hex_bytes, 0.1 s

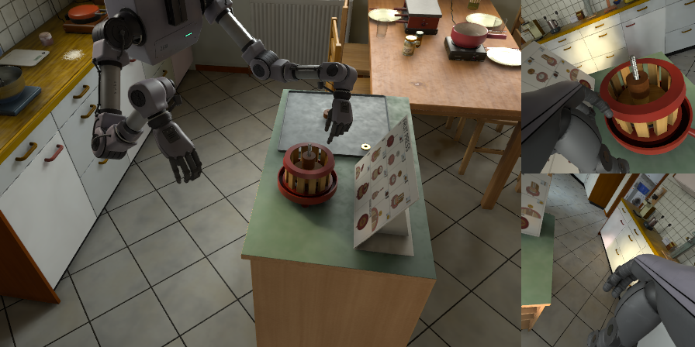R -225 761 861, 0 100 0, 69 0 -73, 60, tips 15 9 125, 24 84 126, 5 84 125, -14 84 121, -36 84 110. L 230 957 1253, -25 97 -1, -10 -2 100, 41, tips 15 -8 125, 24 -85 126, 5 -43 74, -11 -40 66, -27 -38 59. Base. Camera 1929, -2 67 74, 100 3 0

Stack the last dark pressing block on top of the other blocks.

80080080080080080060D8008008008008008008008008008008008008008008007B393985E80F8007D292C800800800800800800800800800800800800800800800800800800
